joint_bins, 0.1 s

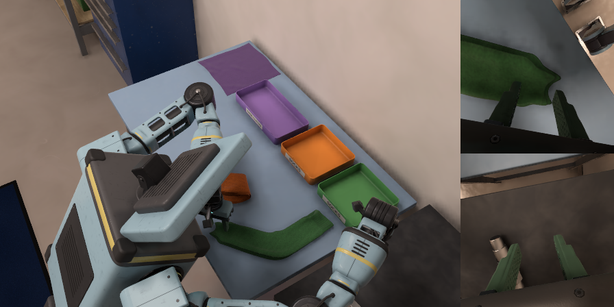R joints 128 36 -80 69 89 -105 -67, 627 -290 973, 1 0 -100, 99 16 1, 45. L joints 133 22 -99 136 -93 77 -20, 315 43 856, 7 -7 -99, -70 70 -11, 44. Torso joints 333. Base. Camera 59 -738 2167, 24 61 -76, 92 -40 -3

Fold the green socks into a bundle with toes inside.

128 128 128 128 128 128 128 104 125 127 125 128 124 127 129 101 128 128 128 128
